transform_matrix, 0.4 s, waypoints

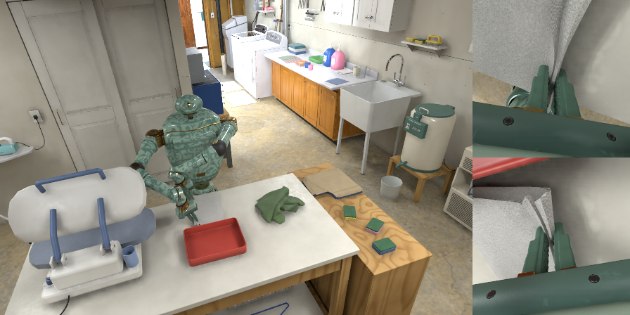R 568 -98 27, 0 34 -94, 0 -94 -34, 9. L 370 -94 28, 0 30 -95, 1 -95 -30, 9. Base. Camera 1869 -99 1162, -84 17 -51, 25 97 -8
right matrix: 1.000 0.002 -0.004 0.568 0.003 -0.942 0.336 -0.098 -0.003 -0.336 -0.942 0.027; gripper: 0.009
left matrix: 1.000 0.009 -0.001 0.370 0.009 -0.954 0.300 -0.094 0.001 -0.300 -0.954 0.028; gripper: 0.009
base: 0.000 0.000 0.000

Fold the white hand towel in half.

right matrix: 1.000 0.000 -0.006 0.569 0.002 -0.946 0.325 -0.099 -0.006 -0.325 -0.946 0.032; gripper: 0.049
left matrix: 1.000 0.009 0.000 0.371 0.008 -0.954 0.300 -0.096 0.003 -0.300 -0.954 0.033; gripper: 0.049
base: 0.000 0.000 0.001
